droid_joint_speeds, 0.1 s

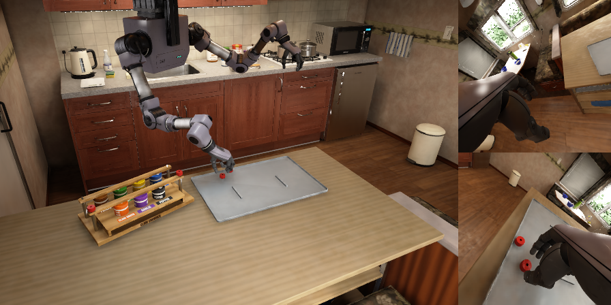R joints 20 3 85 31 -80 -49, 559 -209 890, 1 0 -100, 65 76 1, 34, tips 15 22 125, 23 71 125, 5 71 125, -11 40 66, -27 38 59. L joints 34 44 109 45 -101 14, 539 459 1214, 0 0 -100, -100 -1 0, 66, tips 15 -6 125, 24 -88 125, 5 -87 126, -11 -40 66, -27 -38 59. Torso joints 789. Base. Camera 1322 -1231 1673, -51 72 -48, 81 58 1

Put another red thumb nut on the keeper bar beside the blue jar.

[0.01, 0.00, -0.09, 0.01, 0.07, -0.04, 0.65, 0.000, 0.000, 0.000, 0.000, 0.000, 0.000, 0.000, 0.000, 0.000, 0.000, 0.000, 0.000, 0.000, 0.000, 0.000, 0.00, 0.00, 0.00, 0.00, 0.00, 0.00, 0.31, 0.000, 0.000, 0.000, 0.000, 0.000, 0.000, 0.000, 0.000, 0.000, 0.000, 0.000, 0.000, 0.000, 0.000, 0.000, 0.000, 0.000, 0.000, 0.00]
